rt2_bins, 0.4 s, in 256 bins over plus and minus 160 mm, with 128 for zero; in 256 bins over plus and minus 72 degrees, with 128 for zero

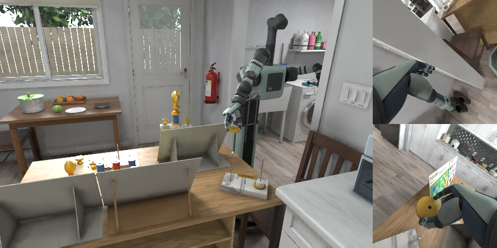R 505 -648 1119, 36 -4 -93, -10 -100 1, 34, tips 13 6 105, 13 68 105, 5 37 53, -8 35 47. L 217 400 1048, 0 1 -100, -77 64 0, 81, tips 13 10 103, 18 -89 104, 3 -90 105, -11 -90 102. Base. Camera 1298 -1314 1507, -83 44 -34, 47 88 1

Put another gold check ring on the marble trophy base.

0 110 149 75 127 129 111 197 128 128 128 128 128 128 128 128 128 128 128 128 128 128 128 128 128 128 0 128 128 128 128 128 128 128 128 128 128 128 128 128 128 128
